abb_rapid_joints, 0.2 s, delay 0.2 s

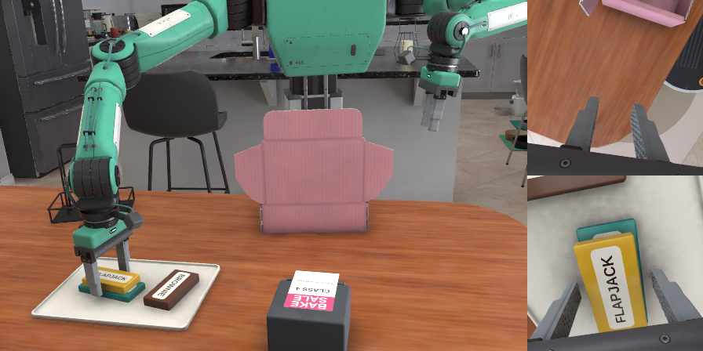R joints 67 47 -93 51 90 -64 -58, 672 -528 29, 0 -1 -100, 89 -46 0, 75. L joints 92 52 -103 126 86 -72 -17, 452 176 241, -1 -14 -99, -100 1 1, 34. Torso joints 706. Base. Camera 1579 -271 542, -94 5 -33, 7 100 -5
T_ROB_R: MoveAbsJ [67.0,47.3,-93.2,51.0,89.9,-64.2,-58.4], vmax, fine, tool0;
T_ROB_R: g_MoveTo 74.7;
T_ROB_L: MoveAbsJ [91.6,51.6,-102.8,125.8,86.4,-72.4,-16.5], vmax, fine, tool0;
T_ROB_L: g_MoveTo 34.3;
Set_torso [706.0];
Set_base [0.0,0.0,0.0];

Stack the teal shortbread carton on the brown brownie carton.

T_ROB_R: MoveAbsJ [65.9,46.4,-92.9,49.4,90.0,-63.5,-59.2], vmax, fine, tool0;
Set_base [0.1,0.0,0.0];
